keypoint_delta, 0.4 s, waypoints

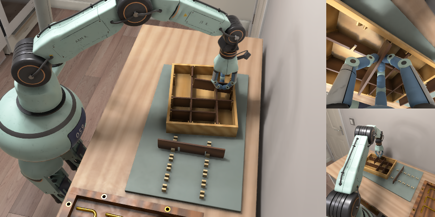R 224 933 991, -1 100 0, -7 0 -100, 4, tips 0 -14 146, 7 5 146, -6 5 145. Base. Camera 1024, 0 73 68, 100 0 0

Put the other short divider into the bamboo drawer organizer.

R493468503503500528498500470t500487500i513507500m487506501 B500500500
